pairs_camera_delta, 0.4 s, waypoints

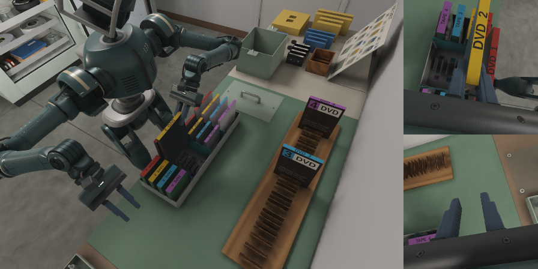R -187 199 619, 63 72 28, -57 68 -47, 30. L -85 -50 872, -31 91 27, -84 -40 38, 14. Base. Camera 892, -7 -60 -79

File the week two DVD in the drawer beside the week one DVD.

R: position x=+0 y=+0 z=+0 | L: position x=+9 y=+20 z=+42 rotation rx=-2.9 ry=-1.3 rz=+1.2 grip=-14 | base forward=+0 left=+0 turn_left=+0.0
